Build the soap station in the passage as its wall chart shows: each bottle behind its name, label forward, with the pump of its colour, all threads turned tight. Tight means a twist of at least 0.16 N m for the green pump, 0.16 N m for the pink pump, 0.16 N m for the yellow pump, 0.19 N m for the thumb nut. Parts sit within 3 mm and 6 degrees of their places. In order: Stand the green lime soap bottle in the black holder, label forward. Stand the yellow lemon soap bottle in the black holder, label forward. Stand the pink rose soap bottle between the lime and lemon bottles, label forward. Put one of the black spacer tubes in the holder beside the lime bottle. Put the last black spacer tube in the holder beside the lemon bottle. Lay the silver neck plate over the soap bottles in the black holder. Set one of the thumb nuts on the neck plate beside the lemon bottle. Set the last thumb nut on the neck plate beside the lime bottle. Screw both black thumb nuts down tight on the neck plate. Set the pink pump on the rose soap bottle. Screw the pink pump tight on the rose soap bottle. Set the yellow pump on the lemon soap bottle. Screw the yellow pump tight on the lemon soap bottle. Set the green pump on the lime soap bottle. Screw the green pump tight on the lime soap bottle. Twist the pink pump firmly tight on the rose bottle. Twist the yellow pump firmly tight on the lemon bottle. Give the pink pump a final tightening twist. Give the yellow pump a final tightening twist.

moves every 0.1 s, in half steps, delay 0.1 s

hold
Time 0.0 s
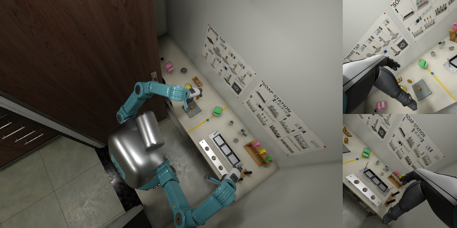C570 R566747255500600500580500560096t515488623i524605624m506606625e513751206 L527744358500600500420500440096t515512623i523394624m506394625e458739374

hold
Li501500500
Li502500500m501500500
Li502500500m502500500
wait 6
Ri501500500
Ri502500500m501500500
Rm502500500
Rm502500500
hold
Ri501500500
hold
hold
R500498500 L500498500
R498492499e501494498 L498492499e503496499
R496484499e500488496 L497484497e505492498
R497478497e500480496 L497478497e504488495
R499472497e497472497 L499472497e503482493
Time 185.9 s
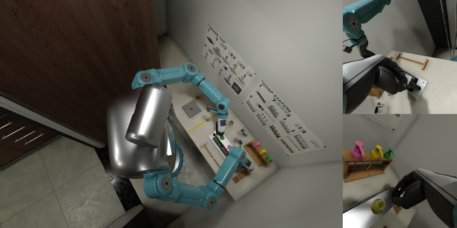C570 R608800271500600500583500444016t515532623i523564625m505562625e538751231 L573800328500600500490500600016t516468624i524437625m506437626e522734397

R499500502500534500500 L501500502500534500500t501480493i498512496
R499500502500538500500t505527489i497485495 L501500502500538500500t500481493m500511495
R499500502500540500500t506526490i497487496m499486494 L499500502500540500500t498482493i498511496m501510496
R498500501500540500500t507524491i497488496m499486494e513490542 L499500502500540500500m501509496
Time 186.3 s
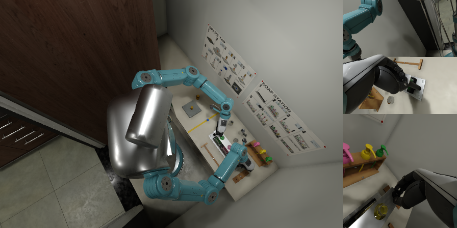C570 R608800272500600500570500428015t512532623i524562625m507562625e539751237 L573800328500600500511500599016t519468624i524436626m505439625e524734392

R498500501501540502500t509522492i498489496m499486494 L499500502500540500500t495483494
R498500501499540502500t510520493i498490497m499487495 L497500503502542499500t494482493i499514495
R499500502498542501500t511519494m499488495 L497500503502542499500t493481493m500510496
R499500502499530498500t512518494i497491497m500490496 L497500503501532502500t492480492i499515495
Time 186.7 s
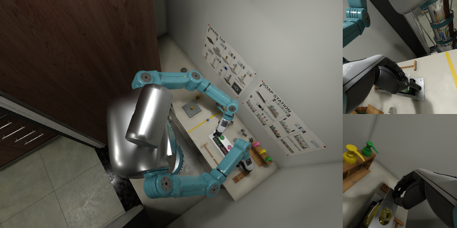C570 R608800271499600500543500410014t509533623i525562625m506561625e542748248 L574800328500600500543500590015t521468624i524435625m506439625e529733381

R499500502500514500500t512517494m500491496 Lt492479492i498514496
Rt513516495m500492496 Lt491479492i498513496
Ri498491497
Rt512515495 Lt494481493i498510497
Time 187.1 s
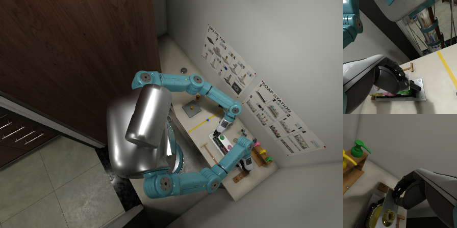C570 R608800271499600500534500406014t509533623i524563625m506561625e542748250 L573800328499600499551501586015t521468624i524438625m505438625e530733378

R501500502498500499500t506507499i499496499m500496499 L501500502500500500500t495491497i499505499m500505498
R502500501495498497500t499500500i499500500m500500501 L500500500497498503500t501500500i500499500m500501500
R502500499495492497500t500499500i500501500m500501500 L498500499495492503500t500501500m500499500
R502500499498484499500t501499500i500502500m500501500 L498500499496484501500t500501500i500499500m500498500e494500526
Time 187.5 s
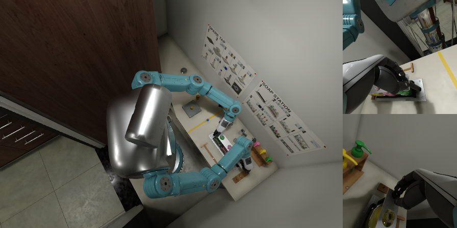C570 R608800271500600497535497406016t507532623i524564625m507562626e542748250 L573800327498600498550503587017t521469624i524436625m505438626e530733378

R500500500500464500500t502498500i500502500m500502499 L500500500500464500500t499501500i500498500m500498500
R500500500500440500500t502497500i500504500m500504500 L500500500500440500500t499502500i500496500m500497500
R499500498500424500500t501497500i500503500e486510413 L500500500500426500500t500503500m500497500
R499500498500422500500t501497500i500501500 L498500501500422500500i500499500
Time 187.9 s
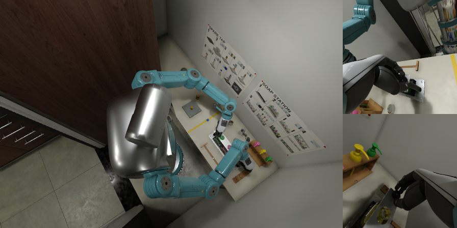C570 R608800271502600497570496428023t509528623i524567625m506566625e539751237 L573800328499600497512503599023t521472624i524433625m505434626e524734392

R499500498500442500500t502498500m500501500 L498500499498440501500t498501500m500498500
R500500500502472499500t504499501m500501500 L498498499498472501500t496501500i499500500m501499499
R500500500t504499501 Lt496501500i500499500
Rt503499501i500501500 Lt497501500i500499500m501500500
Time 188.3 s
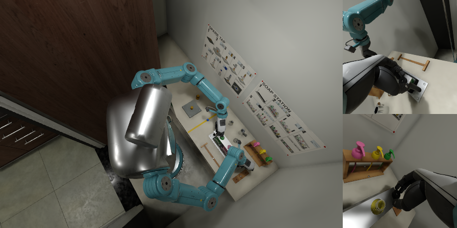C570 R608800271503600498586496450026t512526624i524567625m507567625e537751228 L573800327500600497485503599026t518473624i524433625m506432625e521734399

Rt502500500 Lt498501500
hold
Rt501503500i499496500m500497500 Lt499497500i500503500m500503500
R499502502501500504500t501504500i499495500m500495500 L502502501504500499500t499496500i500505500m500505500
R499502502504500507500i500495500m500495500 L502502501506500500500t499496500m500505500
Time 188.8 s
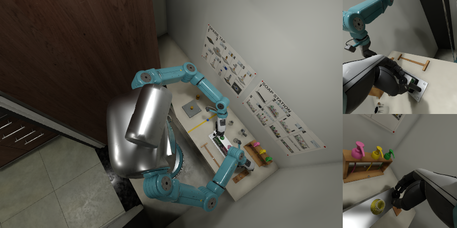C570 R608800271502600499586498449022t514528624i524565626m506565625e538751228 L573800328500600498485502599022t515472624i524435625m506435625e521734399

R499500502503502505500t501504500i500499500m500495500 Lt500496500i500505500m500505500
Rm500500499 L501500502502502501500t500495498i499503499m500503498
R499500502500502500500t501506498i499495498m500496498 Lt502483494i498508497m499508496
R499500502500506500500t502517494i498488496m499490495 L501502502500504500500t503472489i497513495m499513493
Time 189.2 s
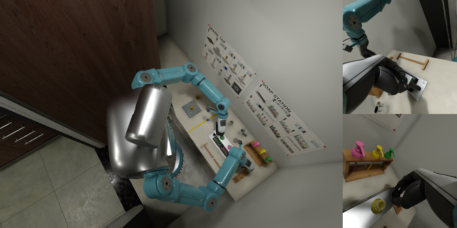C570 R608800271500600500586500448019t515531624i524565626m507564625e538751229 L573800328499600500486500599018t515469624i524437625m506436625e522733398

R501500502500514500500t503527489i498483494m499485493 L500500500500514500500t503472489i498515495m499515494
R501500502500522500500t503527488i497483494m499484493 L500500500500522500500t503472489i498515495m500515494
R499498502500530500500t503527489 L500500500500530500500
R499498502500536500500 L501500502500536500500
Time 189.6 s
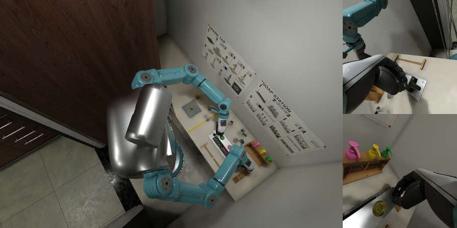C570 R608800272500600500579500438015t514533623i524563625m506563625e538751232 L573800328500600500498500600016t516468624i524437625m506438625e523734396

R498500501500540500500t505527489 L501500502500540500500t501474489i497514495m499512494
R498500501498540501500t507526489i498485495 L498500501500540500500t499476490i497513495m499511495e520490464
R498500501498540501500t509524491i498487496m499485494 L498500501500540500500t497478491m499510495
R496500501500542500500t510523491i498488496m499486494 L498500501502540499500t495479492m500509496
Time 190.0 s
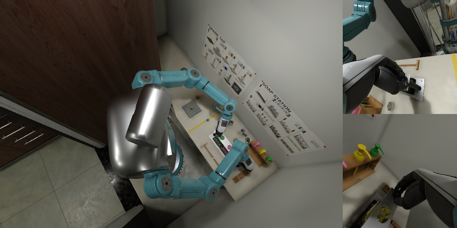C570 R608800272500600500559500419015t509533623i524561625m506564625e540751240 L574800328500600500526500597015t521467623i523436625m506439624e526733389

R496500501500542500500t511522492i498490497 L498500501502540499500
R496500501500538500500t512520493 L498498501500536500500t493478492i499516495
R496500501499524502500t513518494i497491497m500487495 L497498503500522500500t491478492
Rt514517495m500490496
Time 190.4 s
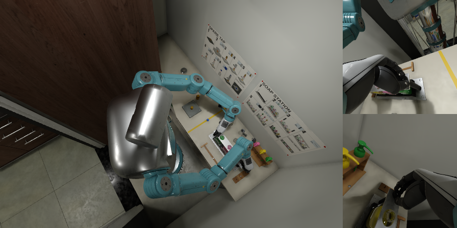C570 R608800272500600500535500406014t508533623i525562625m506562625e542749249 L574800327499600500550501587015t522468624i524436625m505440624e530732379

R499498502500502500500t514516495 Lt492478491i498514495
Rt514516495 L499500502500502500500t494479491i498512496
Rt514515495
Lt496480492
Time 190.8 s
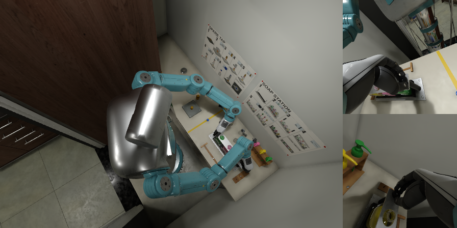C570 R608800272500600500534500406015t510533623i525563625m507562625e542748250 L573800328499600500552500586016t516468623i525437625m506438625e530732378

Rt514516495
Rt514517494i497488496 Lt497478492
Rt514517494
hold
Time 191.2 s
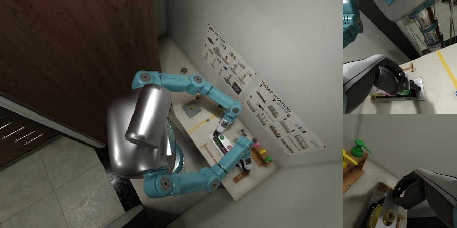C570 R608800272499600500534500406015t511533623i525563625m507562625e542748250 L573800328499600500552500586016t516468623i525437625m506438625e530732378

hold
Rt514518494
hold
Lt496479492
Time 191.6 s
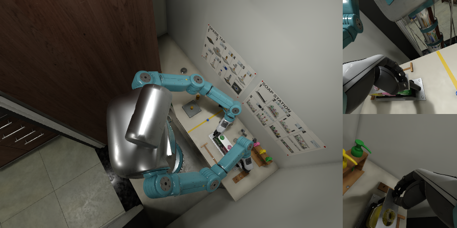C570 R608800272499600500534500406015t512533623i525563625m507562625e542748250 L573800328500600500552500586016t516468624i525437625m506438625e530732378

Ri497487496
hold
hold
hold
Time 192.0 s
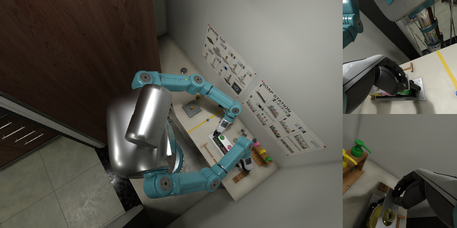C570 R608800272499600500533500406015t513532623i524564626m507562625e542748250 L573800328500600500552500586016t515468624i525437625m506438625e530732378

hold
hold
hold
hold
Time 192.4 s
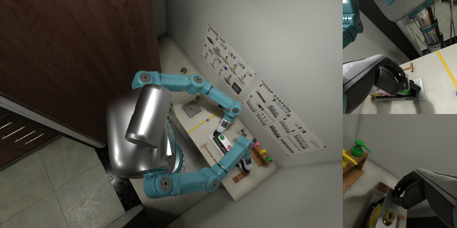C570 R608800272499600500533500406015t513532623i524564626m507562625e542748250 L573800328500600500552500586016t515468624i525437625m506437625e530732378

hold
hold
hold
hold
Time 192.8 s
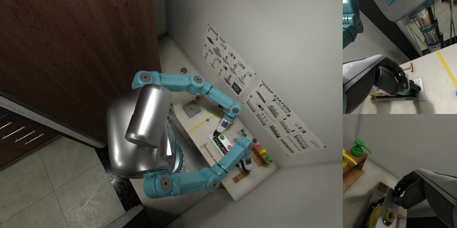C570 R608800272499600500533500406015t513532623i524564626m507562625e542748250 L573800328500600500552500586016t515468624i525437625m506437625e530732378

hold
hold
hold
hold
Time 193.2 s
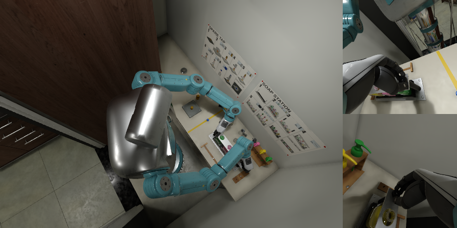C570 R608800272499600500533500406015t514532623i524564626m507562625e542748250 L573800328500600500552500586016t515468624i525437625m506437625e530732378

hold
hold
hold
hold
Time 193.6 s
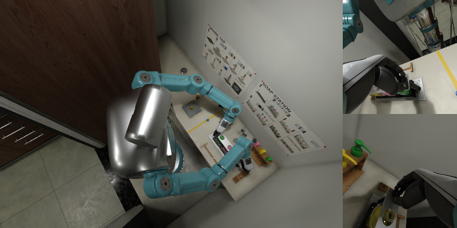C570 R608800272499600500533500406015t514532623i524564626m507561625e542748250 L573800328500600500552500586016t515468624i525437625m506437625e530732378

hold
hold
hold
hold
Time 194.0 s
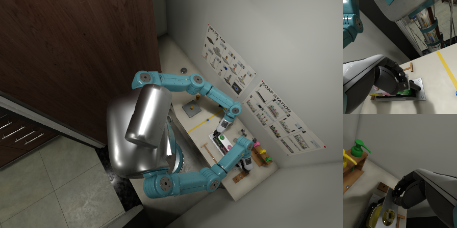C570 R607800272499600500533500406015t514532624i524564626m507561625e542748250 L573800328500600500552500586016t515468624i525437625m506437625e530732378

hold
hold
hold
Rt511517494i497486495m499492497
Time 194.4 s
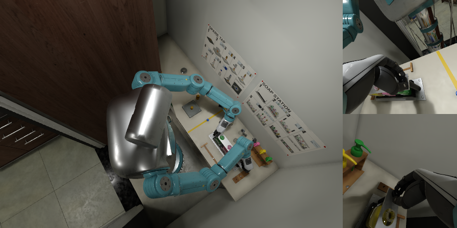C570 R607800272499600500533500406015t514532624i524564626m507561625e542748250 L573800328500600500552500586016t515468624i525437625m506437625e530732378

hold
Lt498480492i497513495m500510496
hold
Rt511518494i497485495
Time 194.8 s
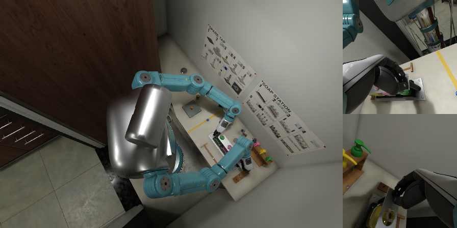C570 R608800272499600500533500406015t514532624i524564626m506561625e542748250 L573800328499600500552500586016t515468623i524437625m506437625e530732378

Lt498478492m500511496
Lt498477491i498513495
hold
hold
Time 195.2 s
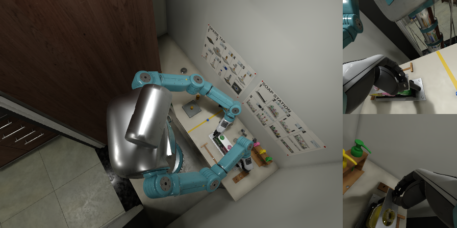C570 R608800272499600500533500406015t515532624i523564626m506561625e542748250 L573800328499600500552500586016t515468623i524437625m506438625e530732378

hold
hold
R502500501498498499500t508514495i499489496m500494497 L500500500498498501500t499483494i498510497m500508497
R504500501493496498500t503505499i499496499m500498499 L499500498495496503500t499494498i499503499m500503499
R504498499495488497500t500499500i500501500m500501500e501498487 L499500498495488503500t500501500i500499500m500499500
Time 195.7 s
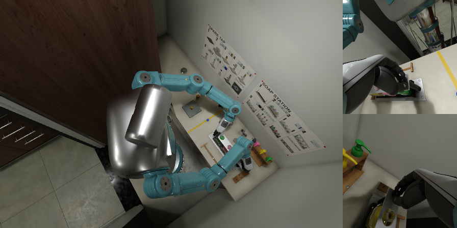C570 R608800271500600497535497406016t514531624i524564625m506561625e542748250 L573800328499600498550502587017t515469624i524437625m506437625e530732378

R504498499499478498500t500499500i499502500m500502500 L499500498498478501500t500501500i500499500
R504500499499454498500t501498500i500502500m500502500 L499500498500454500500t500501500i500498500m500498500
R502500499500432500500t501498500i500502500m500502500 L500500500500432500500t500501500i500497500m500497500
R500500500500422500500t501498500i500503500m500503500 L498500501500422500500t500501500e467504581
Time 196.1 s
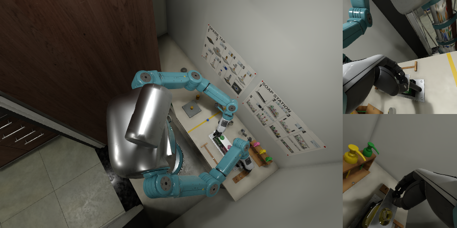C570 R608800272502600497563497422022t514528624i523567626m506564625e540751240 L573800327499600497520503598022t515472624i524435625m506435625e525734389

R499500498500426500500t501498500i500502500e486500415 L498500501500426500500
R499500498500452500500 L499498498498454501500i500501500
Rm500502500 Lt500501500i500501500m500499500
Li500499500
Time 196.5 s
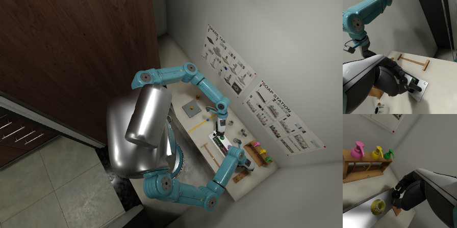C570 R608800271503600498586496450026t515527624i523568626m506567625e538750228 L573800327500600497485503599025t514473624i524434625m506433625e521734399

R500500500i501499500 L501502502500500500500i500499500
L500500500
Rm501500500
Rt500501501i500496500m501498500 Lt501499501i500501501m501503500
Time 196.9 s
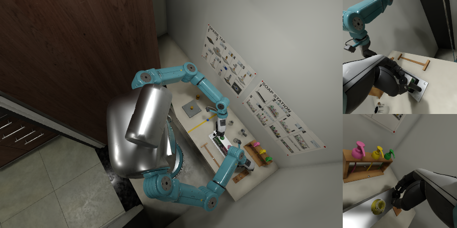C570 R608800271503600498586496449026t515526624i524568626m506568625e538750228 L573800327500600497485503599025t515473624i524433625m506433625e521734399

R500500500503500503500t500504501i500494500m500495500 L499500502502500501500t501496501i500504501m501505500
R498500501504500507500t500504500i500494500 L499498502506500500500m500505500
Rt500506500i500499500m500495500 Lt500494500i500506500m500505500
R498500501501502502500t501505498i499495498m500498499 L498500501502502501500t500494498i499505498m500504498
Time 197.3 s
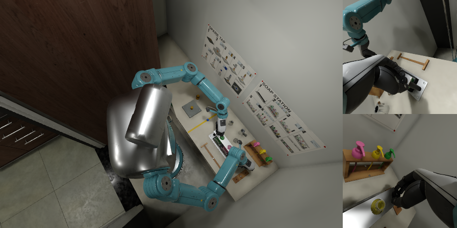C570 R608800271500600500586500449019t515529625i524564626m506564626e538750228 L573800327500600500485500599020t515471625i524436626m506436626e522733398

Rt501515495i498490497m500494497 Lt501483494i498509497m499508496
R498500501500506500500t502522492i498486495m499490495 L499500502500504500500t503476491i498511495m499511494
R498500501500514500500t503525491i497485495m499488495 L498498501500512500500t503479493i498510497m499510496
R498500501500522500500t503523491m500489495 L500498500500522500500t503478492i498512496m500512495
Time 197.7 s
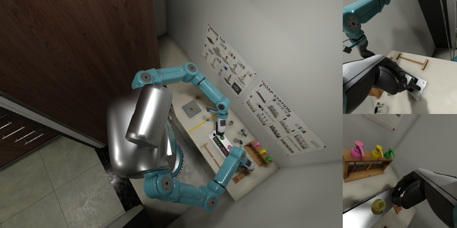C570 R608800271500600500583500445016t514532624i525563625m506563625e538750230 L573800328500600500490500599016t515468624i524437625m506437625e522733397

R498500501500530500500t504525491i497484495m500488495 L500498500500530500500t503477492i498513496m500513495
R498500501500536500500t505524491 L500498500500536500500m500512495
R499500502500538500500i497485495m499489495 L500498500500538500500t501478492
R499500502500540500500t507522492i497486495m499490496 L498498501500540500500t499479492i498512496m500510496
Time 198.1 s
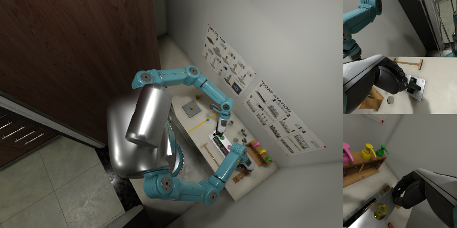C570 R608800272500600500567500426015t511532624i525562626m506563625e540751237 L573800328500600500514500599016t519468624i524437626m506439625e525734391

R498500501500540500500t509520493i497488496 L498498501500540500500t497480493m500509496
R498500501500540500500t510519494m500491496 L498498501500540500500t495481493m500508497
R498500501498540501500t511518494i497489496 L496498501502540499500m500507497
R498500501498538501500t511517494 L497498503502538499500t492482493m500506497
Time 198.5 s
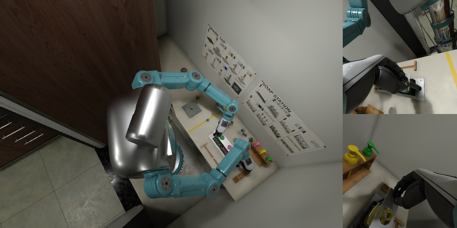C570 R608800272500600500544500410015t510532624i525561625m506564625e542749247 L574800327500600500542500591015t522468624i524436626m506440625e529733382

R496500499500526500500i497491497 L497498503500526500500t490482494
Lt489483494i498512496
Rt512519494i497491497m499488496 Lt488483494
Lt487483493
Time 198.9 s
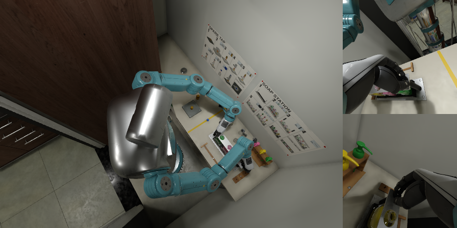C570 R609800272500600500534500406016t511532623i524561625m507565625e542748250 L574800327500600499551501586015t523468624i523436626m505440625e530732378

Rt509515496i498492498m499491497 Lt495488496i499509497m501504498
R496498499t503505499i499497499m500497499 L497498503502502499500t496496499i500503499m500502499
Rt500499500i500501500m500500499 L499496502t500501500i500499500m499500500
R496498499t500499500m500501500 Lt500501500i500498500m500499500
Rt500498500i500502500m500501500 Lt500502500i500498500
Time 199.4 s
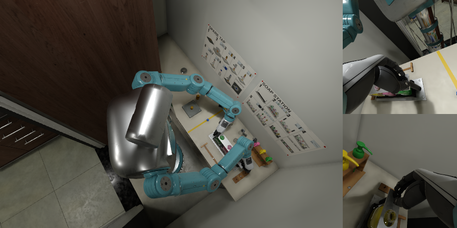C570 R608800272500600500534500406019t510531624i525563626m507566625e542748250 L574800327500600500552500586018t523469624i524435626m505437625e530732378

Rt500498500i500502500m500502500 Lt499502500i500498500m500499499
R498496499t501494500i499506500m500506500 L498496501t498506500i500495500m500495499
R500482500t503489500i500512499m500511500 L498484501t496511501i500490500m501487500e504486509
R501468498500498500500t504489501i499512499m500508500 L500468500t494511500m501487500
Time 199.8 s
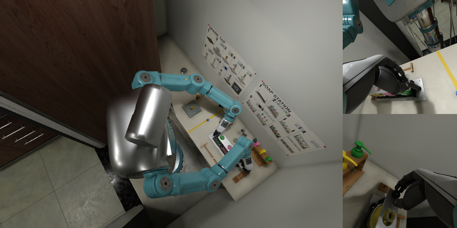C570 R608799272500600500533500406027t511527624i525568626m507570625e542748250 L573799328500600500552500586026t522473624i524431626m505434625e530732378

R510472483500490500500i499507500e509490471 L506454500500502500500m501492501
R519486462500478500500i499501500 L508450500499504502500t496504500
R529498435499462498500t501499500 L504462493497506503500
R534508417499446498500 L494482483497508503500
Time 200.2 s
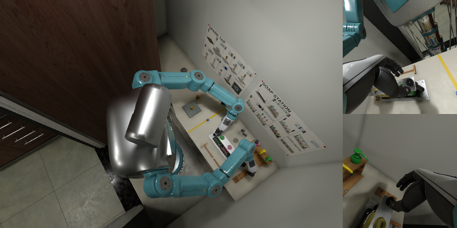C570 R611795266500600500544500410044t514517625i524577625m507577625e543747244 L574790328499600499554501584044t516482624i524424626m506423626e531727380

R525514415499436498500 L486498477496508501500
R509516425498434499500 L481506476498506501500
R484520448498436499500 L486508485
R464524472499442498500e453494407
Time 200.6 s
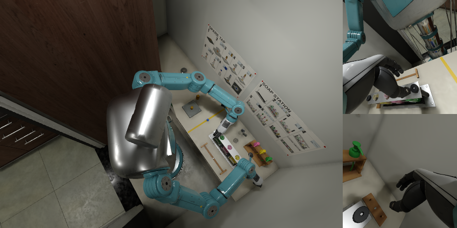C570 R614798249501600499580498440044t515518624i524576625m507577625e538747221 L571789323498600498558503582045t516483625i524424626m506423626e532727379

R455526493499456498500 L498500501
R460526504499472498500
R477516506
hold
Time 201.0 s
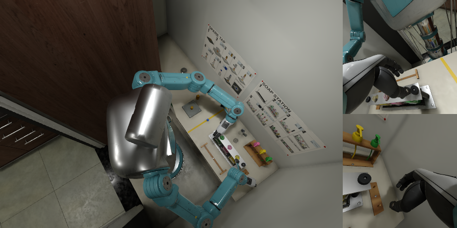C570 R606803248503600499594497465044t515518624i524576625m507577625e529747207 L571789323498600498558503582045t516483625i524424626m506423626e532728379

R500500500500500500500
hold
hold
R500488500e487510512 L500490500e491514490
R502472499e474516525 L500472500e482518480
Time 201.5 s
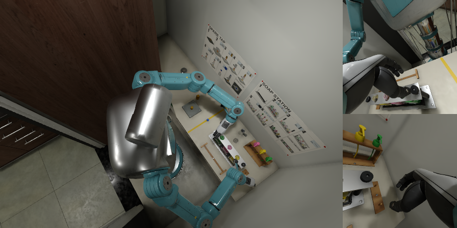C570 R606802248503600499594497465044t515518624i524576625m507577625e527748207 L571789323498600498558503582045t516483625i524424626m506423626e531729379

R500460500e468510535 L500460500e480508472
R498458501e469502539 L498458501500500500500e482496470
R498466499e471502541 L500466500e484490471
R499482498e474512542 L500480500e489498474
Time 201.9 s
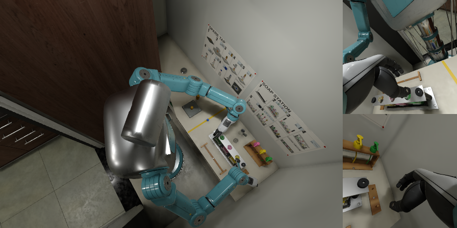C570 R606794248503600499594497465044t515518624i524576625m507577625e522749213 L571781323498600497558504582045t516483625i524424626m506423626e528729374

Re481518532 L500494500e494508483
hold
hold
hold
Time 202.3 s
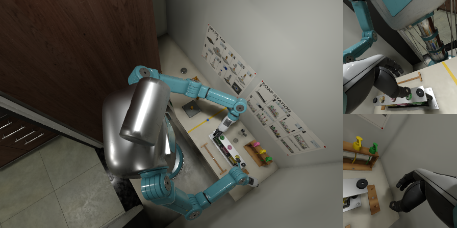C570 R606793248503600499594497465044t515518624i524576625m507577625e518752219 L571779323498600497558504582045t516483625i524424626m506423626e526730371

hold
B499500502
B498500506
B497499512
B495499518
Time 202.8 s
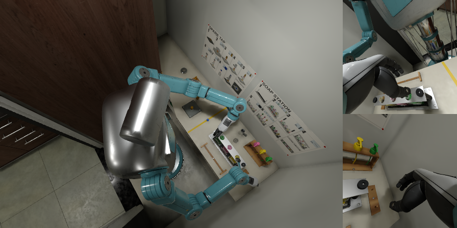C570 R606793250503600499594497466044t515518624i524576625m507577625e519752220 L570779324498600497557503582045t516483625i524424626m506423626e524730372

B493498525
B491498531
B490497537
B488497542
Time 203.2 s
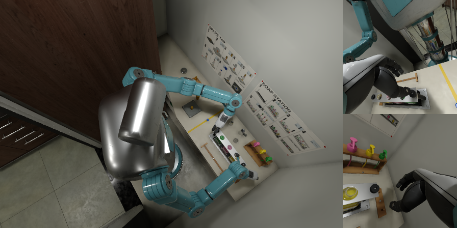C570 R607793258503600499596497473044t515518624i524576625m507577625e522752222 L566779330498600497551503586045t516483625i524424626m506423626e517730374

B486497548
B485496553
B484495558
B483495562
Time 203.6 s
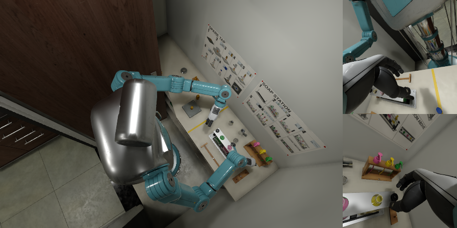C570 R606793277503600499599497487044t515518624i524576625m507577625e528752229 L556779342499600497538503593045t516483625i524424626m506423626e501730378

B482495566
B480495570
B479494573
B479493575
